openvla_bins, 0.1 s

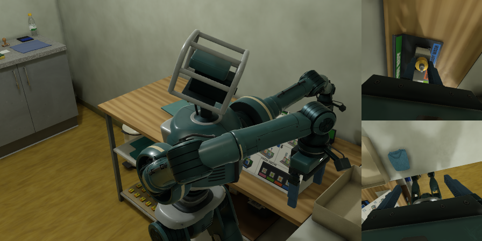R 312 175 926, 4 86 50, -72 37 -58, 110. L 687 35 1820, 4 86 50, -74 36 -56, 30. Base. Camera 1073, -4 -86 -50

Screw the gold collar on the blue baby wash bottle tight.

128 128 128 128 128 128 255 128 128 128 130 162 148 2 128 128 128
